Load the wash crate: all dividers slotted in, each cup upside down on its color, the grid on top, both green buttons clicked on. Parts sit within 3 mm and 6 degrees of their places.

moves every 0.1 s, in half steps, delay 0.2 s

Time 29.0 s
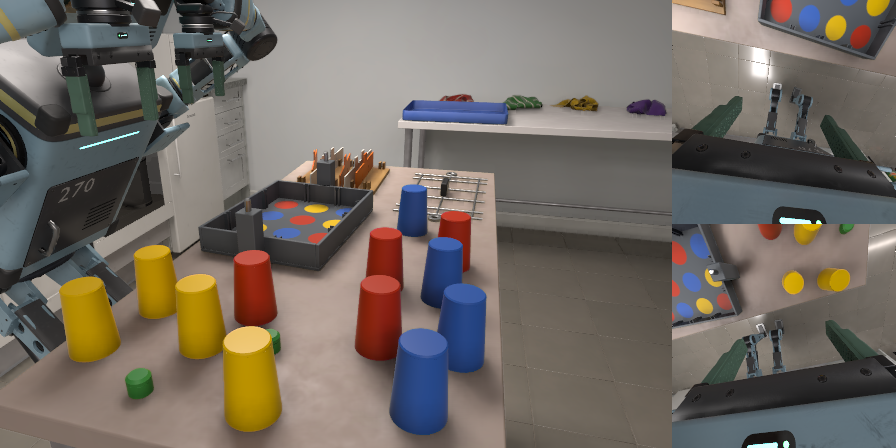C521 R425532417501600500469500405110e366514382 L428536514500600499469499405110e445506586

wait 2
R500502500
Re498496499 L500502500e502496501
Re497492498 Le500492503
Re495490496 Le502490504
Re495490496 Le502490504
Re494486495 Le502486504
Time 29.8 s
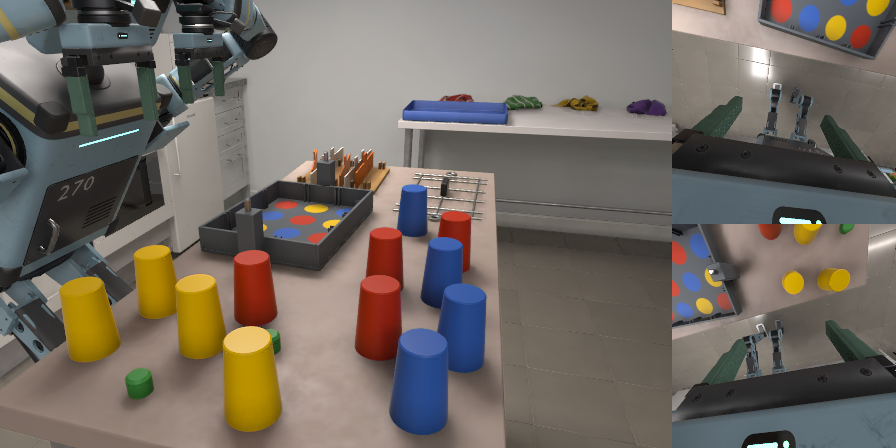C521 R425532417501600500469500405110e365513382 L428536514500600499469499405110e445505586

R500502500e494486495 Le502484504
R500502500e492482494 Le504482505
Re492482494 Le504482505
R500502500e492478494 L500502500e502478507
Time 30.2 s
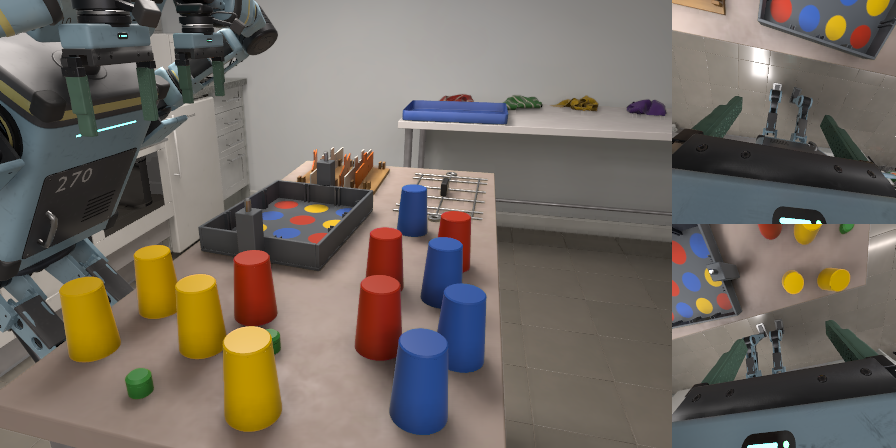C521 R425532417501600500469500405110e364510381 L428536514500600499469499405110e445502587

Re492478494 Le502476507
Re492474494 Le501474506
Re491474495 Le501476506
R500502500e492474497 Le502478504
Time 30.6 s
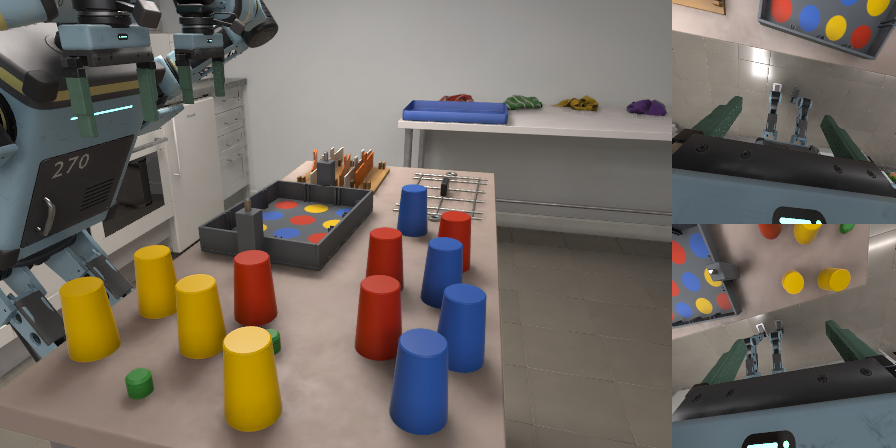C521 R425532417501600500469500405110e363505380 L428536514500600499469499405110e445497588

R500502500e492476497 Le502476504
Re492472497 Le499472504
Re491470498 L499502502e498472506
R500502500e491470498 Le498474503
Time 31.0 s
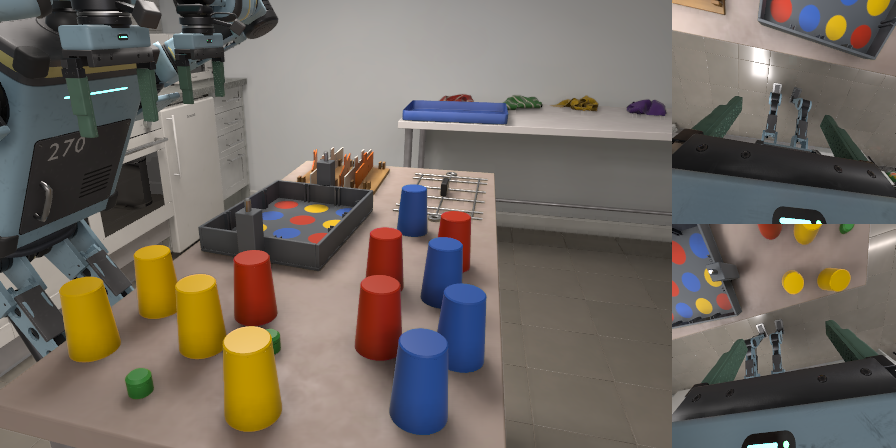C521 R425532417501600500469500405110e361500379 L428536514500600499469499405110e446492589

Re492468501 Le496472502
Re492466501 Le495470504
Re492466504 L498500499e493468502
Re491460505 L498498499499500502500e489464504
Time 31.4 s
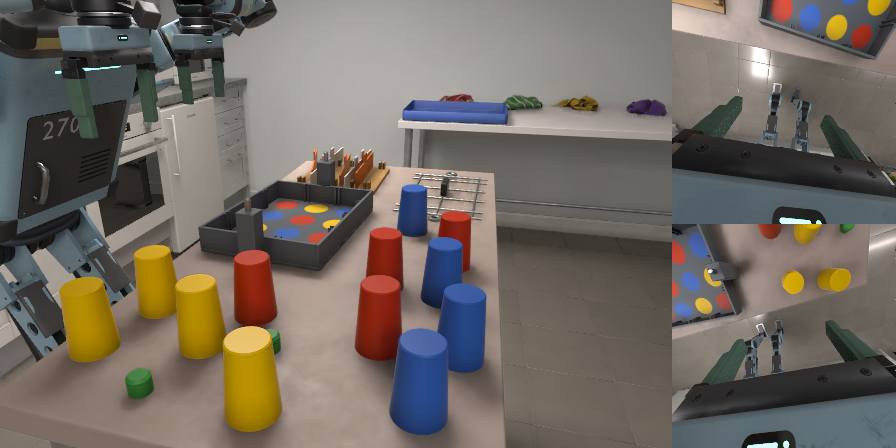C521 R425532417501600500468500405110e359493378 L428536514500600500469500405110e445486590

R497500500e489460507 Le485464503
Re490460510 Le483466502
Re490462513 L500500500e482468501
Re493468512 L499500502e483474502
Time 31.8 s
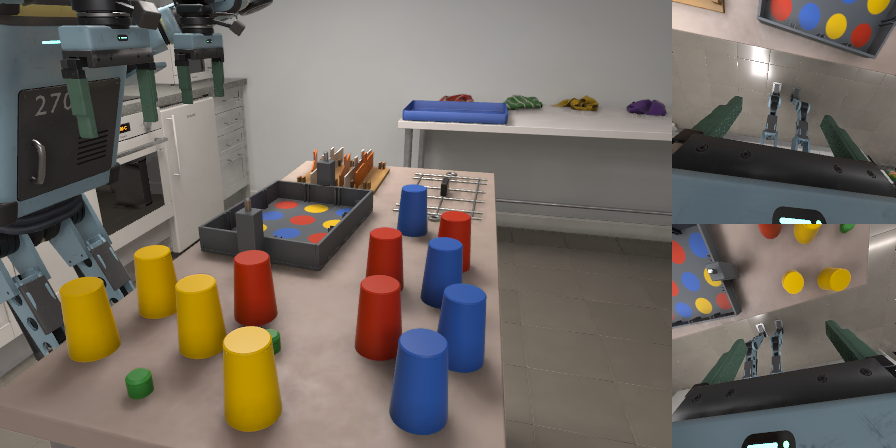C521 R425532417501600500468500405110e357485380 L428536514499600499469499405110e443479590

Re494476511 Le484478501
R500500500e495482509 L500500500e486482499
Re493480509 L501494498e484482501
Le487486500
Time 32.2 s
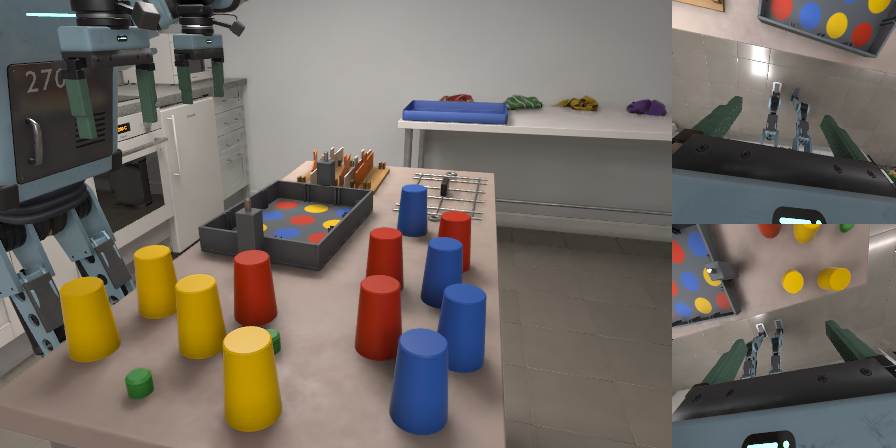C521 R425533417500600500468500405110e355478382 L428537514499600499469499405110e439473591

R499498502 L499498502
Re496494505 Le494494501
hold
hold
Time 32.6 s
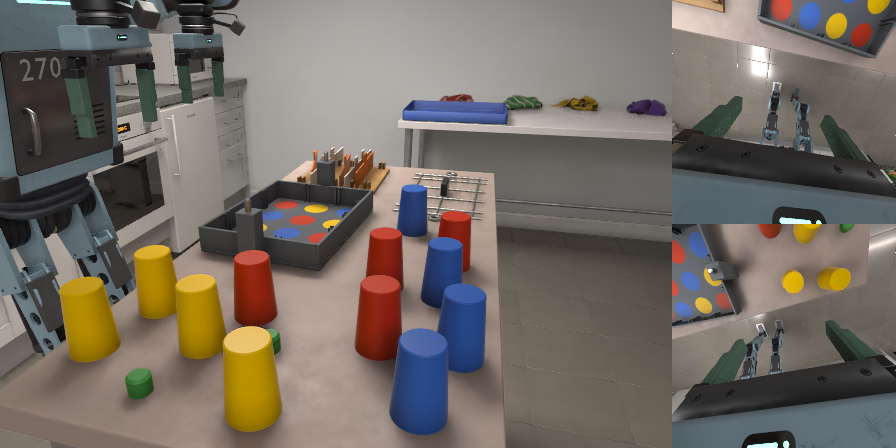C521 R425532417501600500468500405110e355475384 L428536514499600499469499405110e437470591

hold
hold
hold
R496512489 L507500508500496500460
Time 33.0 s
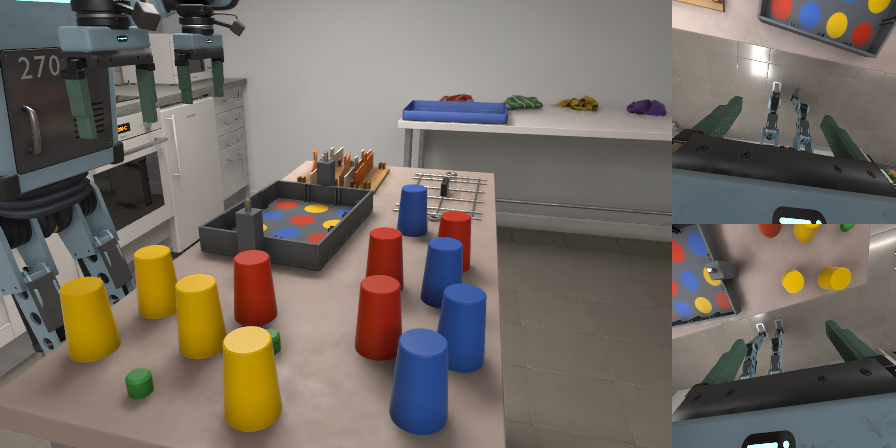C521 R425532417500600500468500405110e354475384 L428536514499600499469499405110e436470591

R490530477500502500500 L518506516500488500460
R485558461500506500500 L534516531501476498460
R482578448500508500500 L545522543501468498460
R478588440500508500500 L552524551500464500460
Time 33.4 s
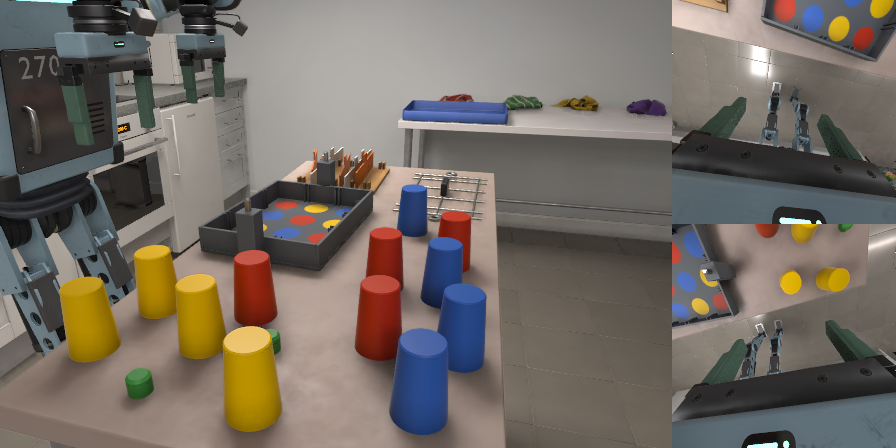C521 R424535414500600500468500405110e353477383 L430537516499600499473499404093e436470592

R478584440498508499500e468532483 L553524552500462500460
R483566454498506499500 L553526552500462500464
R489544469500504500500 L555526553501462498500
R495520486500502500500 L556526551501462498500e488512539
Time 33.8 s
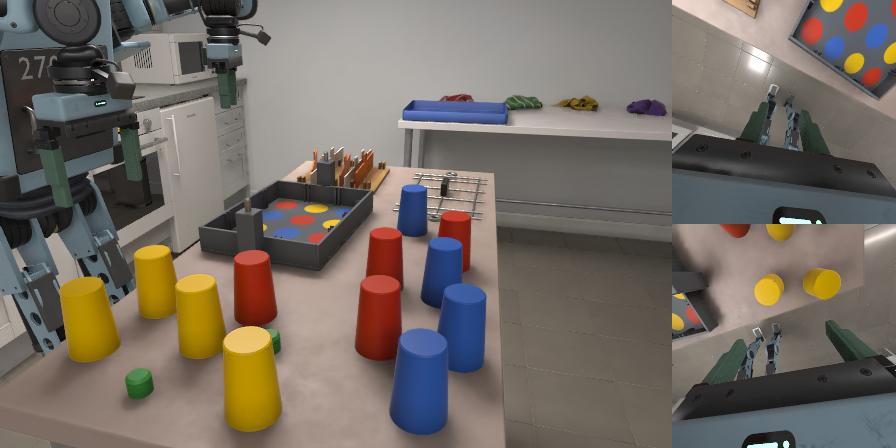C521 R420553402500600500462500407110e347485379 L440542526499600499499499400035e435475602

L556526551500462497500e489512534
R500498500 L555526550498462499500e488514531
L553528552500462500500
L555524550501462498500
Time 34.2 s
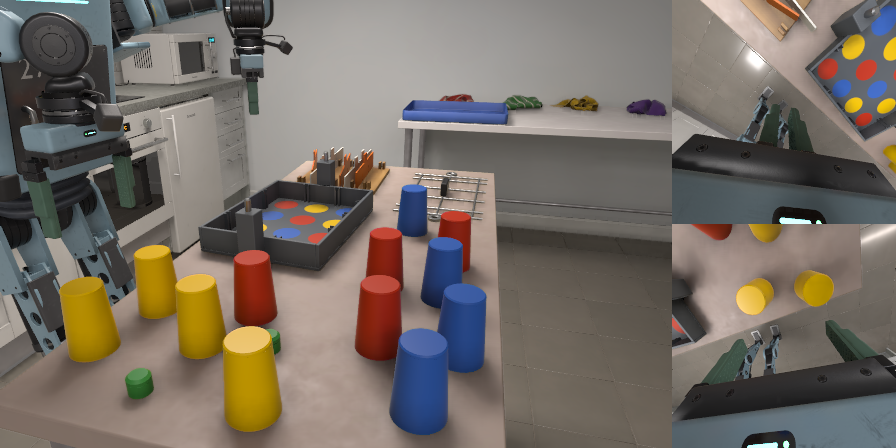C521 R418559398501600500461500408110e346487378 L452548537500600500527499404014e432478611

L553528552501462498500
L553526552500462500500
L553526552500462500500
L553528552501462498500
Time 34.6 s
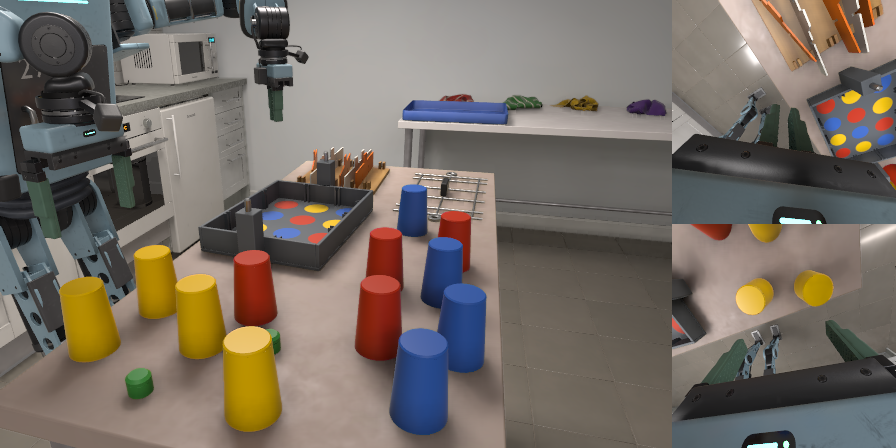C521 R418559398501600500461500408110e346487378 L464554548500600500553500415014e430482616

L556526551501462498500
L556526551500462500500e500508503
L555526550500462500500
L555526550501462498500
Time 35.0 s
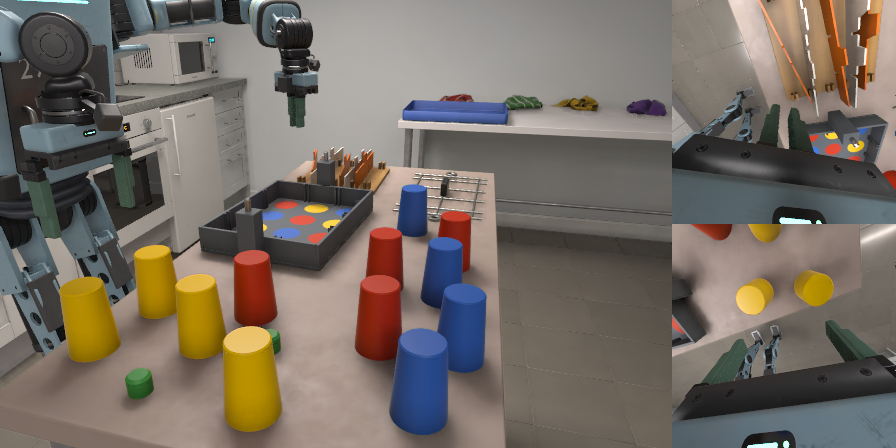C521 R418559398501600500461500408110e346487378 L476560560500600500575500434014e429486619

L555526550501462498500
L552530551501464498500
L545532543501468498500
L531536529500478500500
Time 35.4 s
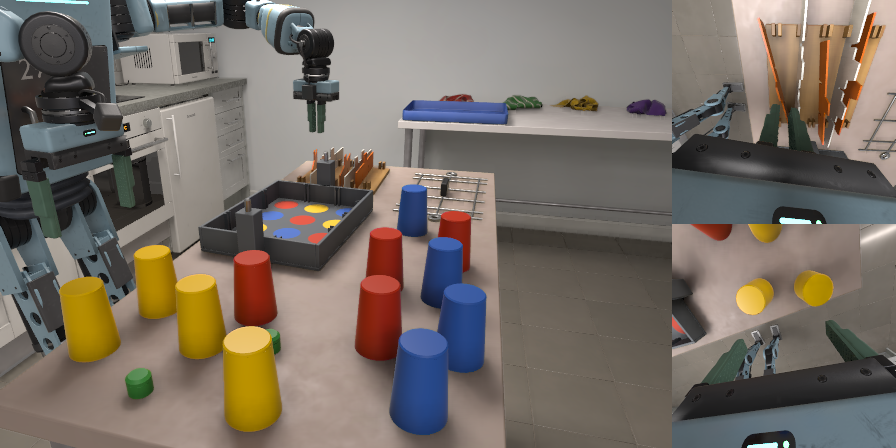C521 R418559398501600500461500408110e345487378 L487566571500600500590500457014e430489618

L515534514500490500500
L505522504
hold
hold
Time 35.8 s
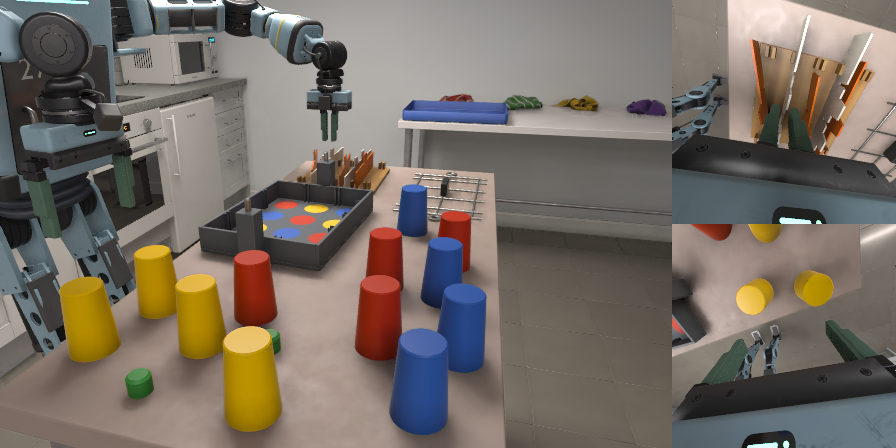C521 R418559398501600500461500408110e345487378 L494573577500600500596500473014e432493616

hold
L497498485
L494498465
L488498437498498499500
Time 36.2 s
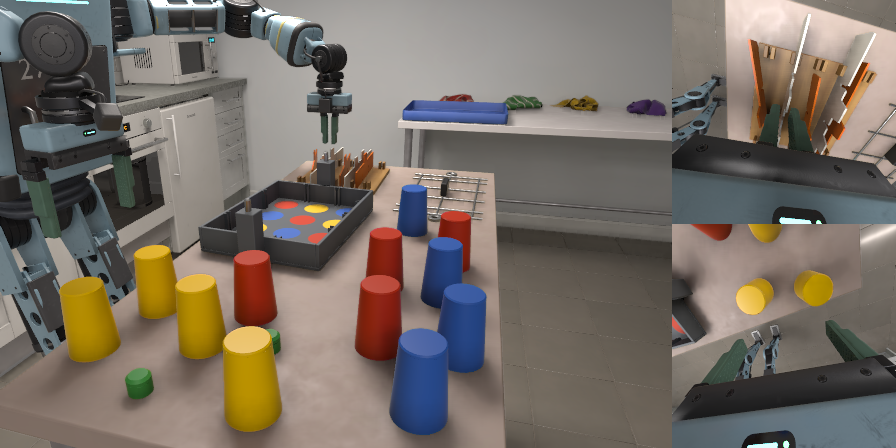C521 R418559398501600500461500408110e345487378 L494574577500600500596500473014e432494615

L482502422
L485518435e514500465
L492536458
L495542484
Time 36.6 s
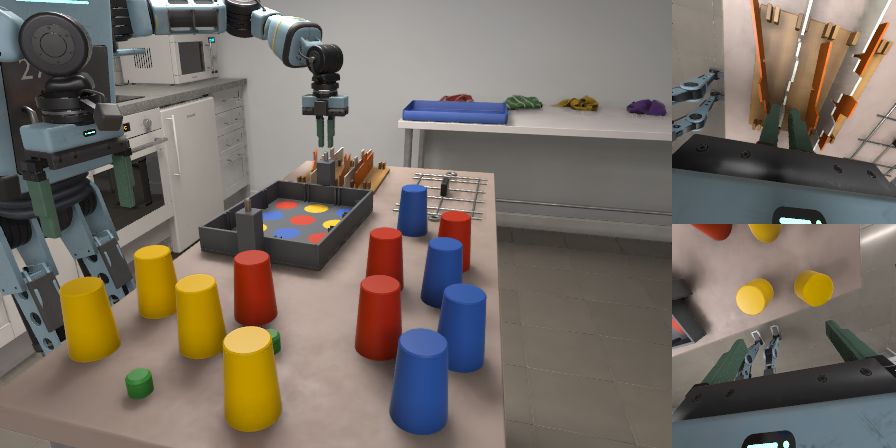C521 R418559398501600500461500408110e346487378 L491574564501600500597499474014e434493611

L498536496
L500520500
hold
L500500500
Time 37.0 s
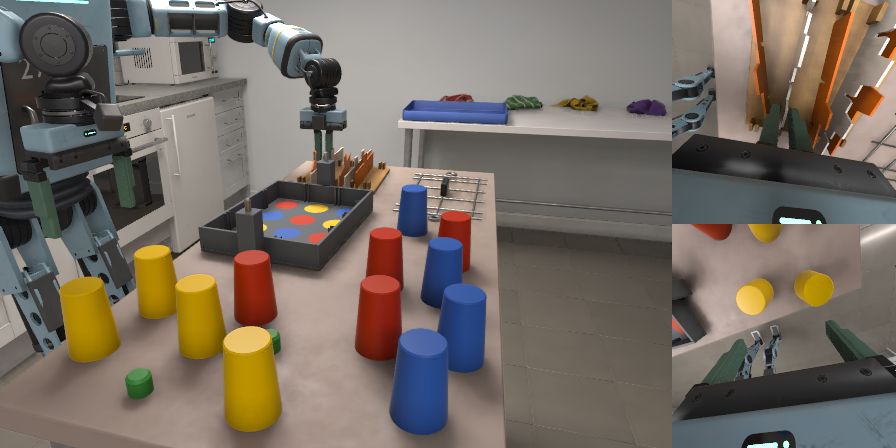C521 R418559398501600500461500408110e346487378 L491582560500600500597500474014e436496606

L500500500500500500486
hold
hold
hold
L500498500
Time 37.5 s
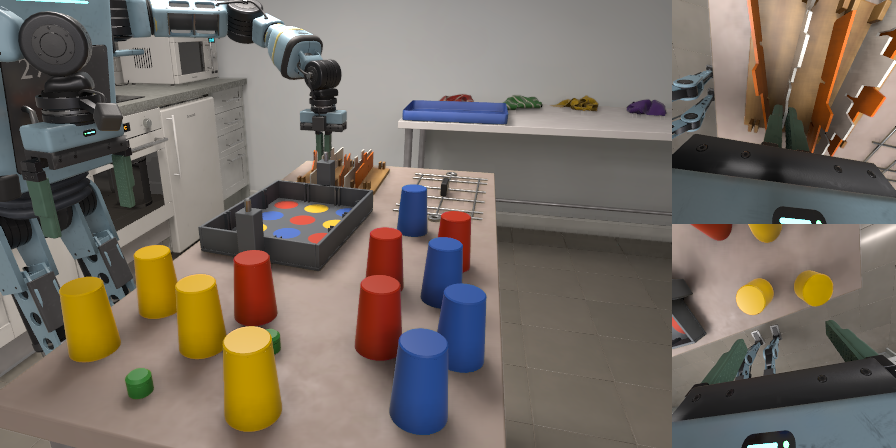C521 R418559398501600500461500408110e345487378 L491583560500600500597499474003e436497606

L500484500
L500466500
L499438494
L495418484
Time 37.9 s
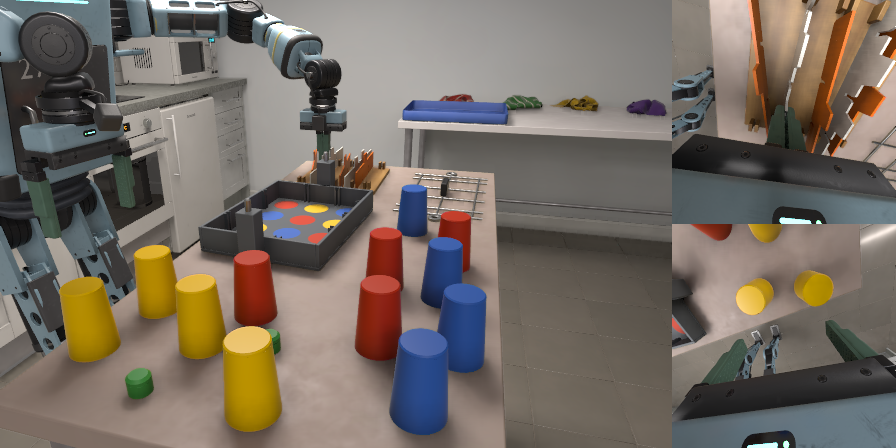C521 R418559398501600500461500408110e346487378 L491582560500600500597500474002e436496607

L487426455501502498500
L480450428
L474476409503502500500e518480448
L472492402503502500500e519486436
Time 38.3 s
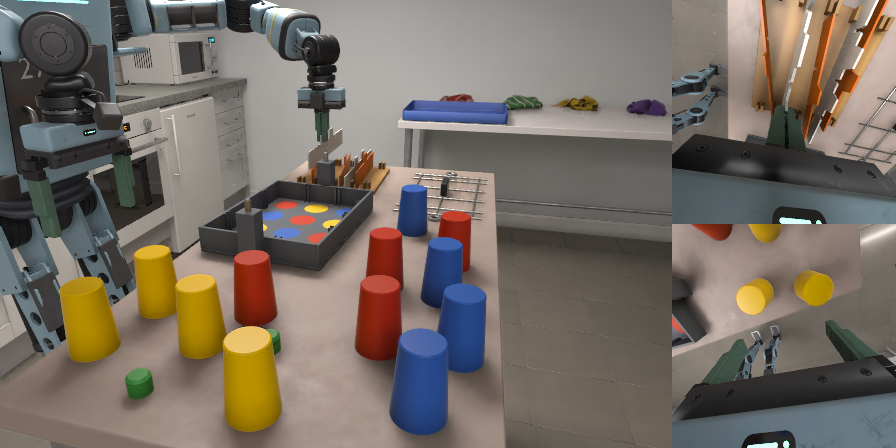C521 R418559398501600500461500408110e345487378 L489567556501600500597499474002e435489607

L470500398503504500500e517494430
L470500398e514498427
L470502395501502498500e513500421
L472504399501502498500e510502419
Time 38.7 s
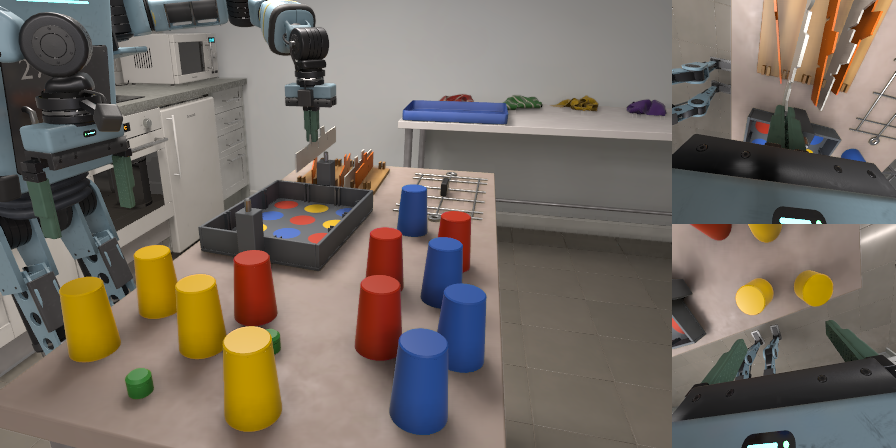C521 R418559398501600500461500408110e345487378 L484564535501600502596499472002e439487595

L470502398501504498500
L472500399501504498500
L469502397
L472502397501502498500
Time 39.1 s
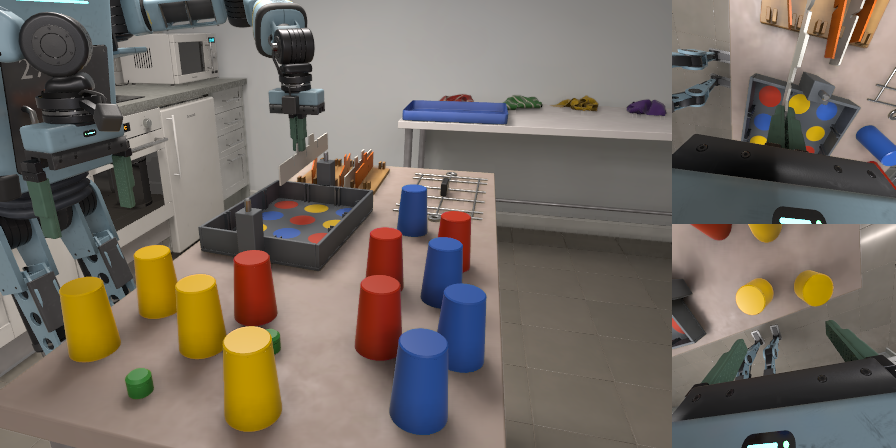C521 R418559398501600500461500408110e345487378 L477564513502600503595499470002e441487577

L472500397503504500500
L472502399503504500500
L474504406
L477512422501502498500
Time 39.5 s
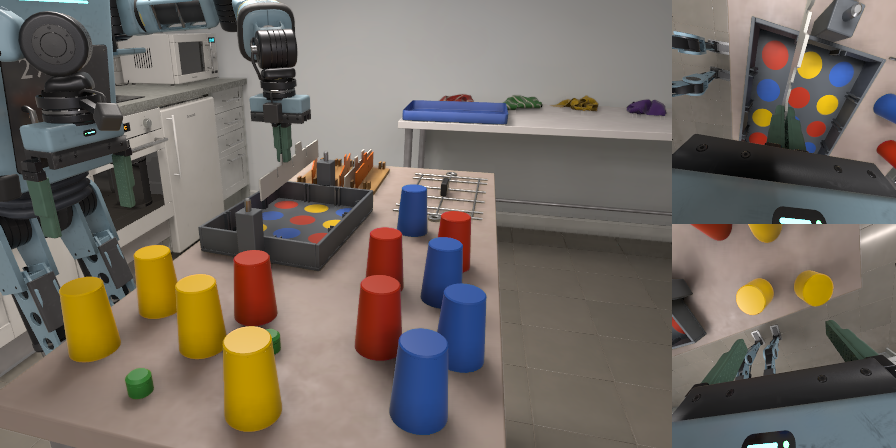C521 R418559398501600500461500408110e346487378 L471565491502600504595499468002e439490557

L487520449
L494526475
L501518493
hold
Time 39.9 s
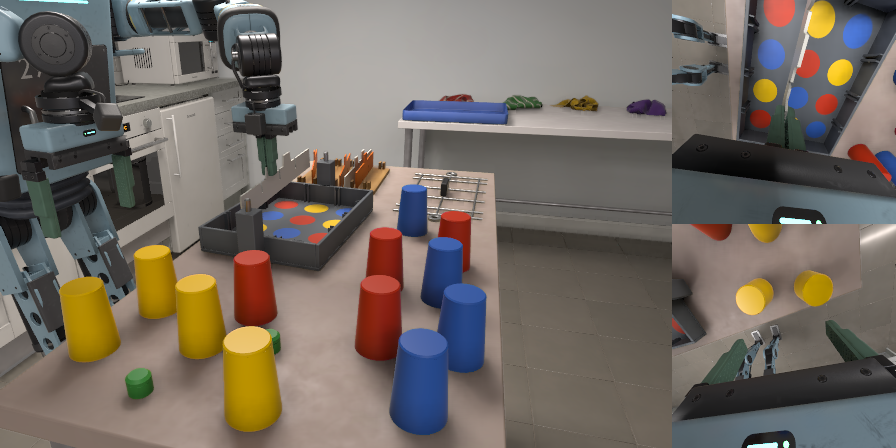C521 R418559398501600500461500408110e345487378 L466567474502600506594500466002e433494540

hold
hold
L494500498
L492500497500502500500
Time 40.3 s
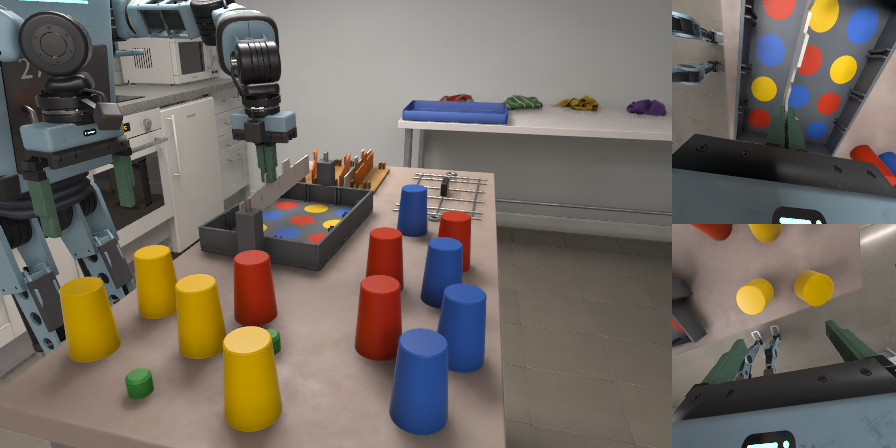C521 R418559398501600500461500408110e345487378 L466570473503600505594499467002e433496539

L494500498
hold
hold
hold
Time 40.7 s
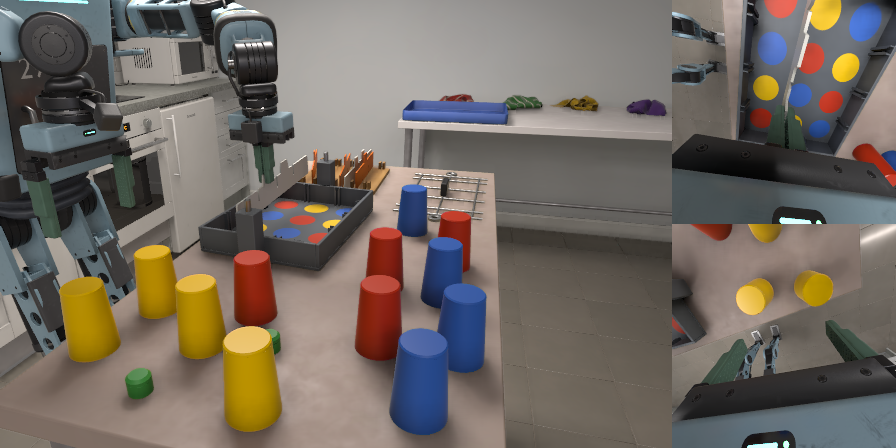C521 R418559398501600500461500408110e345487378 L465570473503600505594499466002e433496539

L500506500502498501500
L501512498
L500516497
L500512497
L497510498
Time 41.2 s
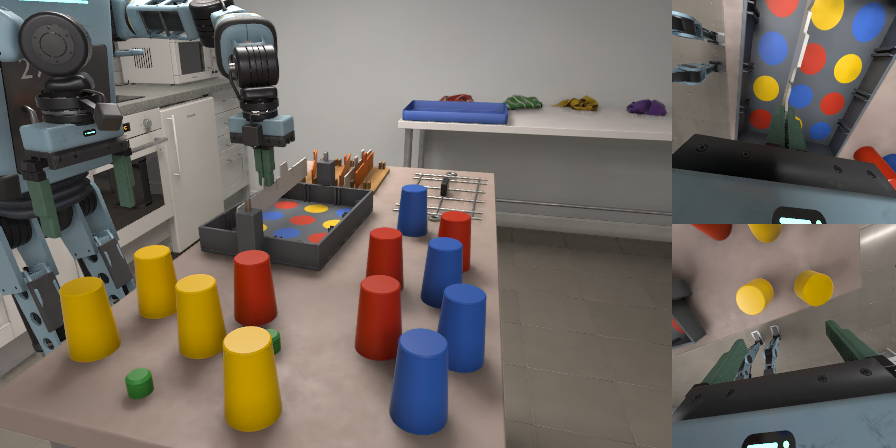C521 R418559398501600500461500408110e345487378 L465571473502600506594500467002e432497538

L498508496499500502500
L500508497496500502500
L500510500493500502500
L499514502493500502500
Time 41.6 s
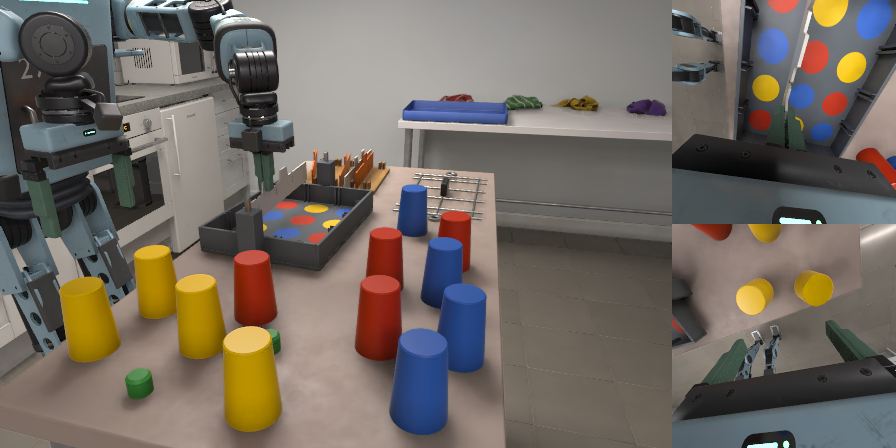C521 R418559398501600500461500408110e345487378 L464574472501600505594500467002e432499537

L500516503493500502500
L502522501
L500530503496500502500
L499536502
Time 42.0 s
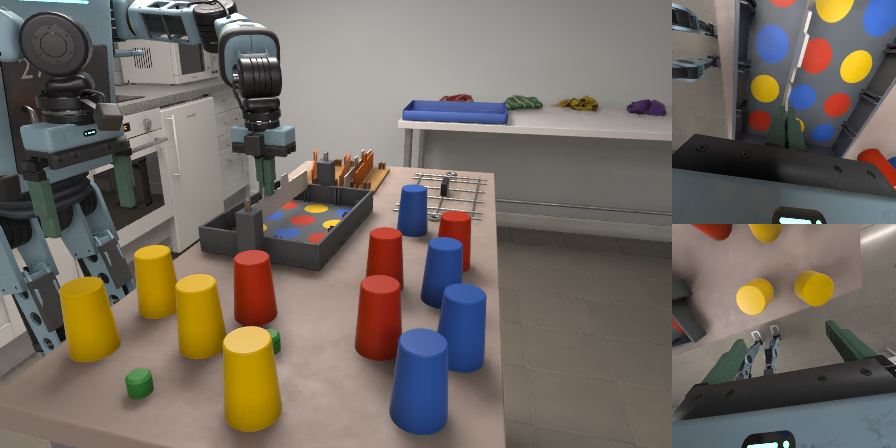C521 R418559398501600500461500408110e345487378 L465577473500600501594500466002e433500540

L500534500
L500522500
hold
hold
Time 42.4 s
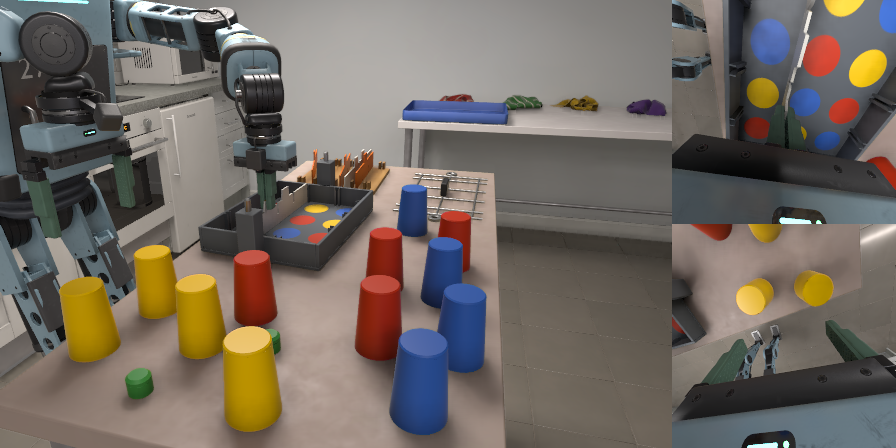C521 R418559398501600500461500408110e345487378 L465584473500600499594500466002e433505540

hold
R497502490 L500502500500500500511
R494504482
R492504478
R493504479 L500496500
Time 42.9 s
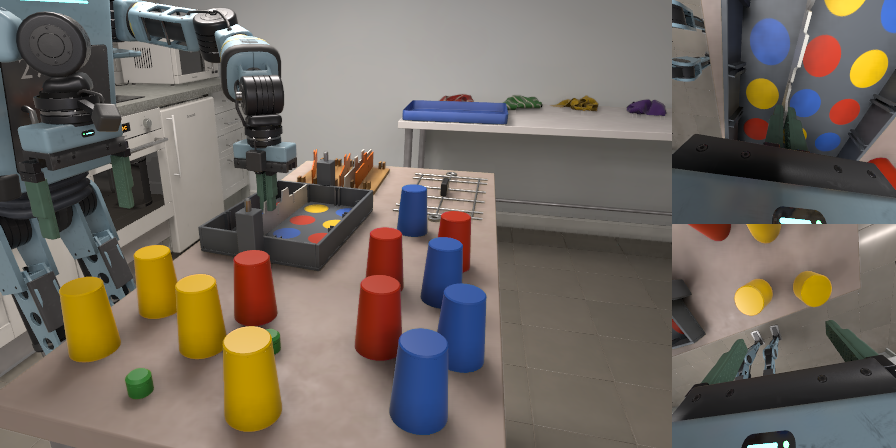C521 R418559397501600500461500408110e345487378 L465584473500600500594500466011e433505540

R495502486 L500482500
L500466503
L499444512e512454520
L495434526e519444538
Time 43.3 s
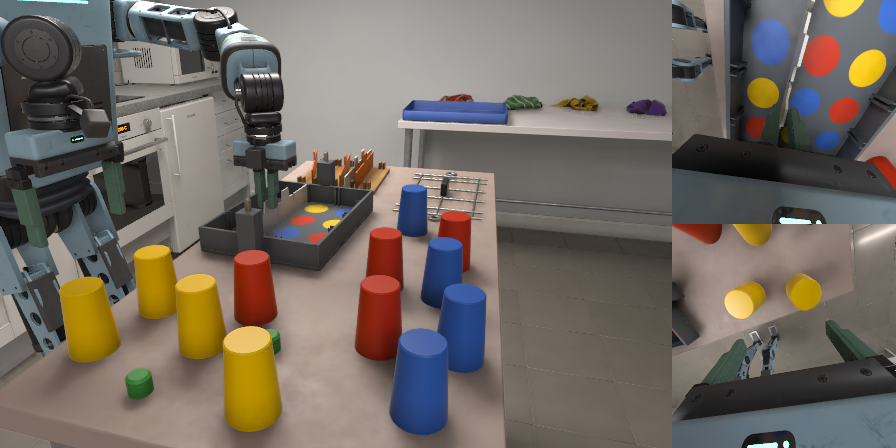C521 R417560393501600500461500408110e343488377 L465582473500600500594500466013e433504540

L493448555500502500500e528448568
L486478583502506501500
L484498602502506501500
L483502606499506502500
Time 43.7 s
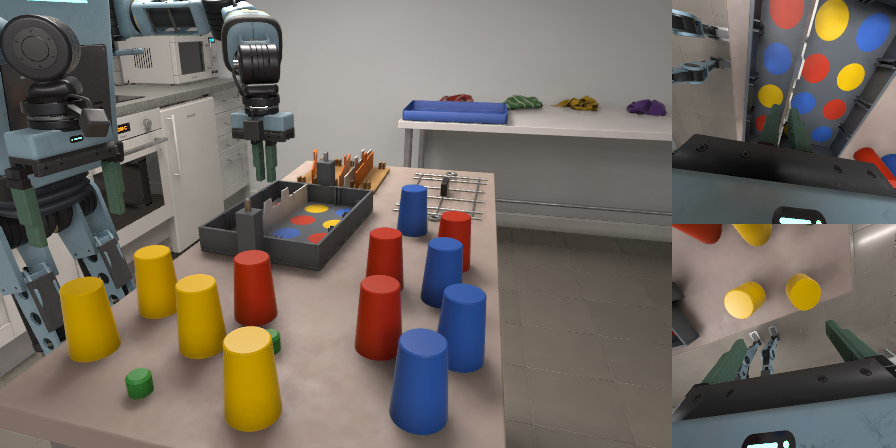C521 R417560393501600500461500408110e343488377 L463571481500600500594500465013e437494549

L481508609499506502500
L482510608502506501500
L483508606502506501500
L483510606499506502500
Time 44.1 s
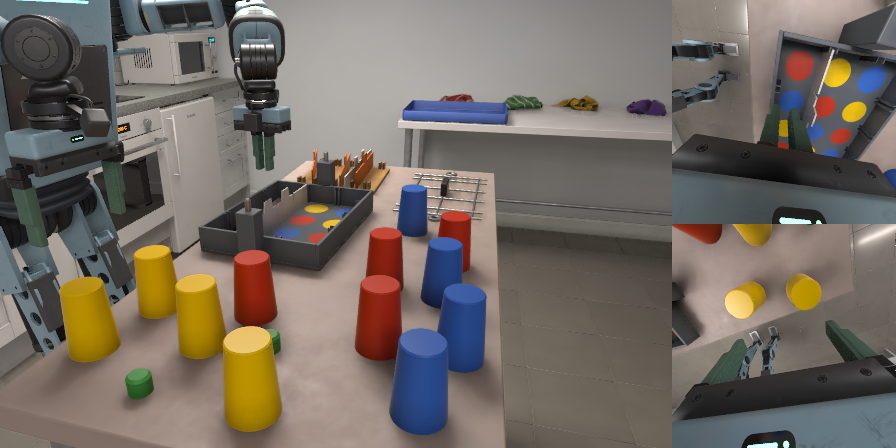C521 R417560394501600500461500408110e343488377 L460571504500600499592499461013e441489572

L482508608500506500500e484488599
L482508608502506501500e477490594
L483508600502506501500e473496590
L483510596500506500500e470502588
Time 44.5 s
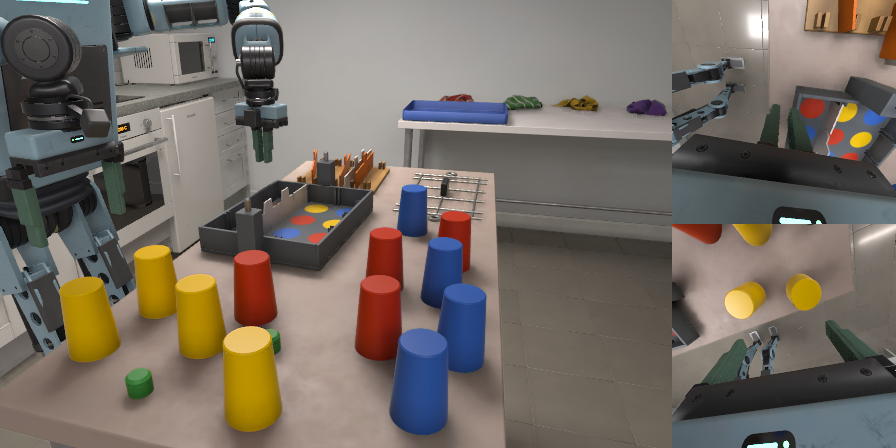C521 R417560394501600500461500408110e343488377 L456573527501600499590499457013e439487594

L488508574e474502566
L493504548502502501500
L498500522
hold
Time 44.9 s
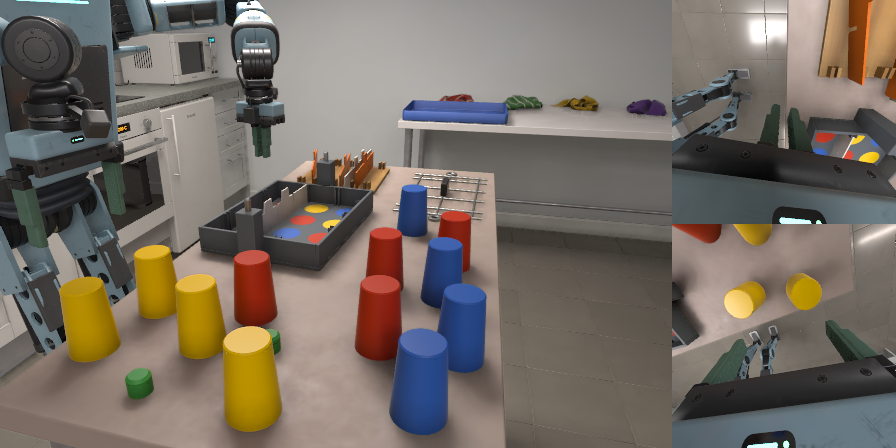C521 R417560394501600500461500408110e343488377 L453575546501600499589499454013e433487612

hold
hold
hold
B506500503
B517499508
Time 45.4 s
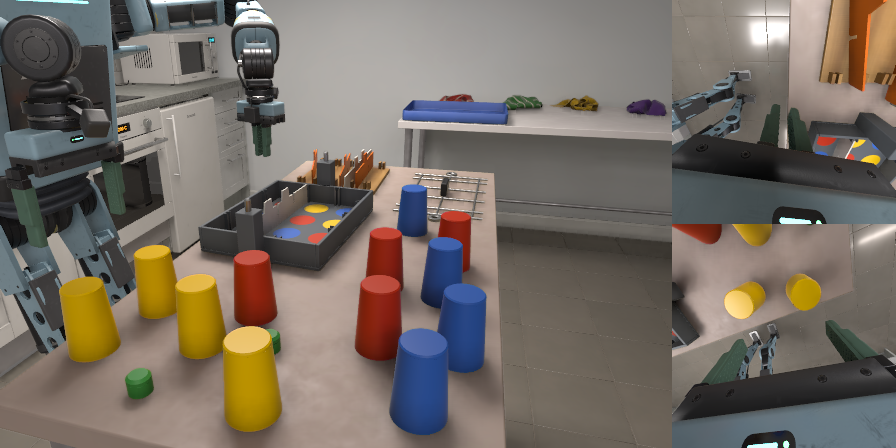C521 R417560393501600500461500408110e343488377 L453575547500600500588500453013e432487614

B531498514
L508504496499500502500 B542498520
B551498524
L503500500 B559498527
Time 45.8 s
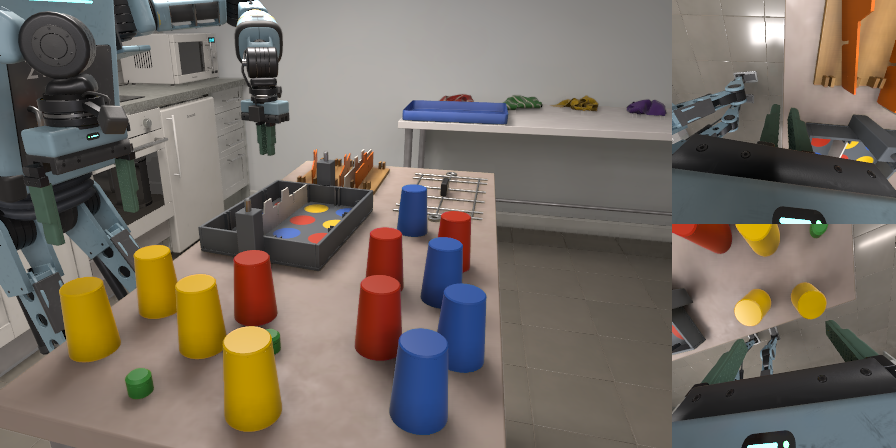C521 R425559393501600500463500407110e352488375 L458575548501600500589499455013e436487614

B563498529
B564498530
B565498531
B561498529
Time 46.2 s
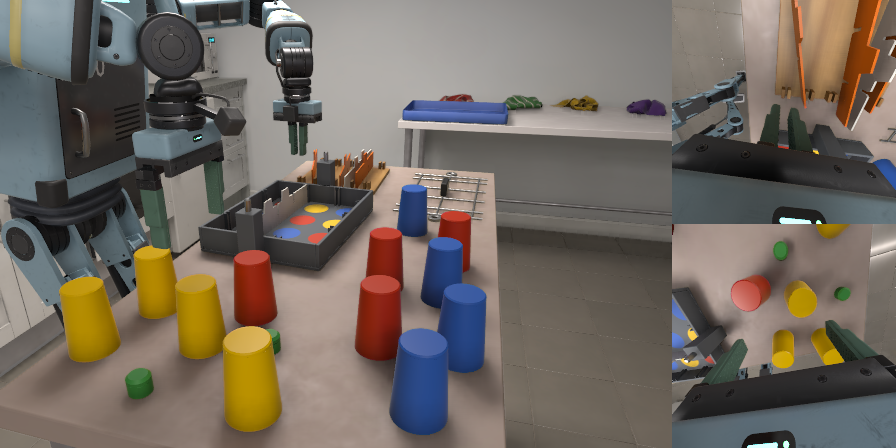C521 R457560392501600500470500405110e386488368 L478575548500600499593500462013e451487613

B555498526
B547499522
B537499518
B525499512
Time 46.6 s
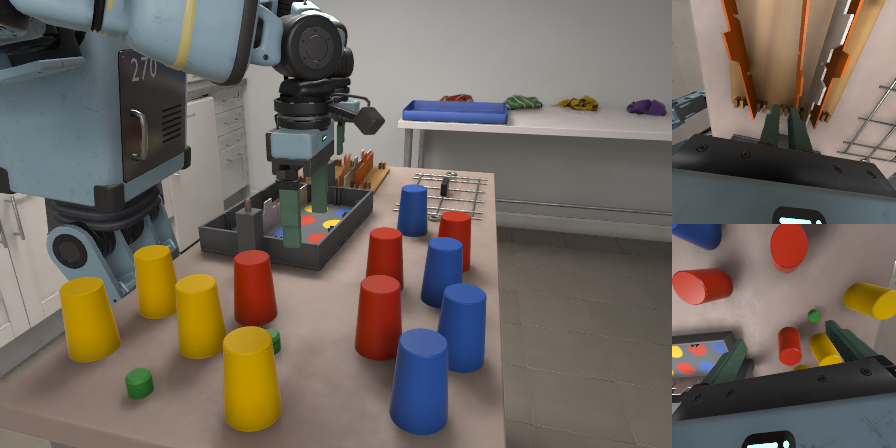C521 R493560394500600500478500402110e423488364 L501575551500600499596500470013e467487614

B513499506
hold
hold
hold
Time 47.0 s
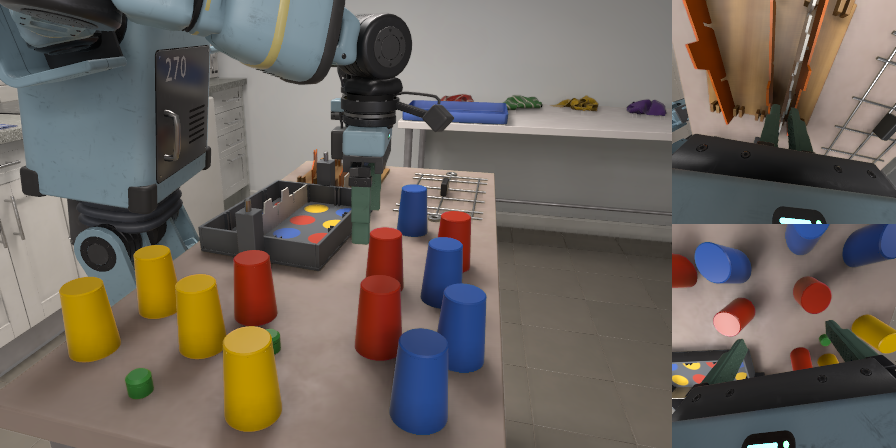C521 R510560396500600500482500402110e441488364 L511575554500600499597500474013e474487615

R502500501
hold
hold
hold
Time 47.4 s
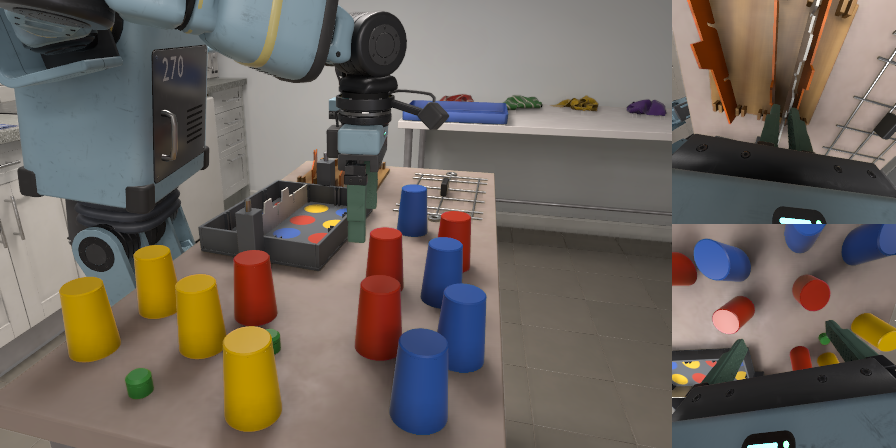C521 R508560396501600500482500402110e440488364 L509575554500600499597500474013e474487615

L500500503
L506498518
L515498537
L524496564
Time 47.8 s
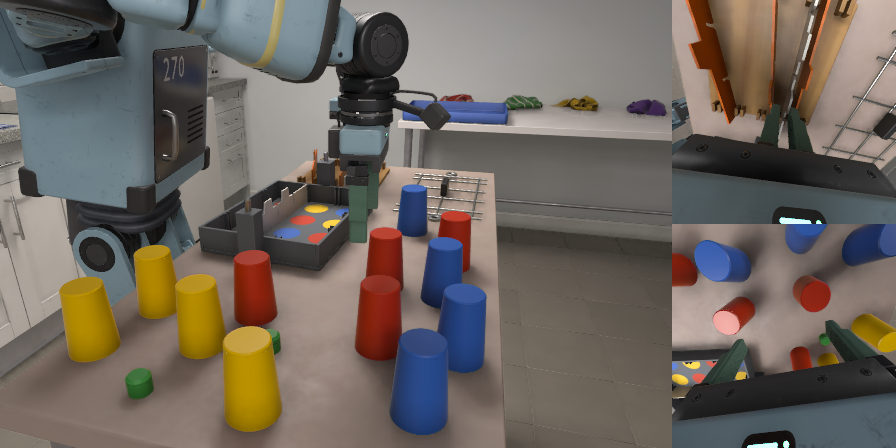C521 R508560396501600500482500402110e440488364 L510575554500600499597500474013e474487615

L532498583501500498500
L527514572
L517534546
L507542521e498528506
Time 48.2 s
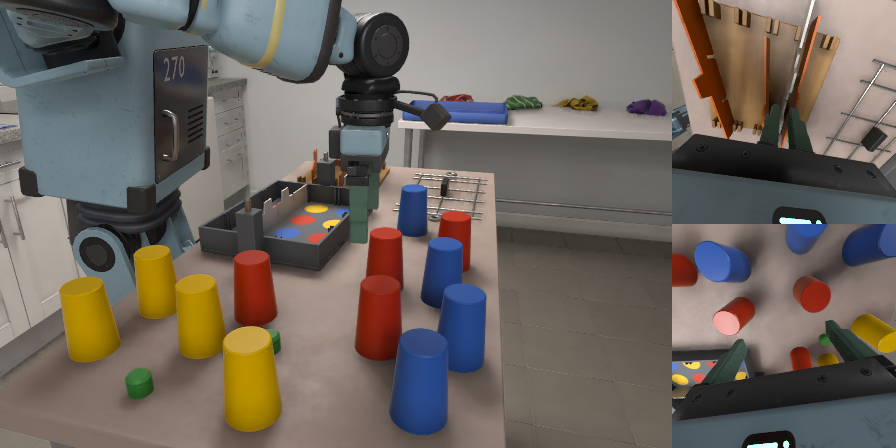C521 R509560396501600500482500402110e440488364 L514574566500600500597500474013e468488621

L504538505e502528501
L500524500e501516498
hold
hold
